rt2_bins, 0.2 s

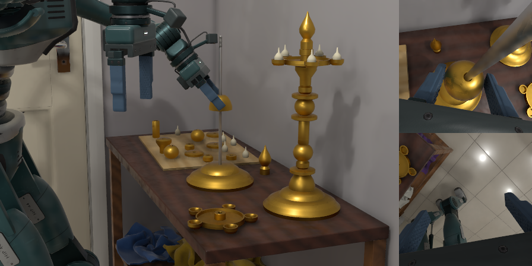R 301 -389 1020, 0 0 -100, -33 -94 -1, 110. L 494 100 924, 63 -12 -76, -17 -98 1, 57. Base. Camera 341 -1462 1199, 6 97 -22, 100 -7 0

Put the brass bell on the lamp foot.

0 128 128 128 128 128 128 0 128 128 93 128 128 128 146 128 128 128
